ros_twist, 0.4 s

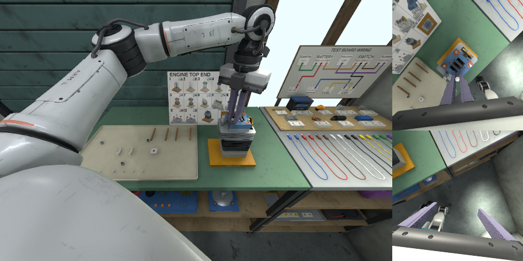R 405 -302 299, 0 0 -100, 0 -100 0, 128. L 522 146 230, 0 0 -100, -9 -100 0, 12. Base. Head 34 42. Camera 139 47 506, 62 42 -67, 56 -83 0

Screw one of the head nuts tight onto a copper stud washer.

right_twist: {linear: {x: 0.000, y: 0.000, z: 0.000}, angular: {x: 0.00, y: 0.00, z: 0.00}}
right_gripper: {position: 0.128}
left_twist: {linear: {x: -0.001, y: 0.001, z: -0.001}, angular: {x: 0.01, y: -0.01, z: -2.01}}
left_gripper: {position: 0.000}
cmd_vel: {linear: {x: 0.000, y: 0.000}, angular: {z: 0.000}}
head: {pan: 0.00, tilt: 0.00}
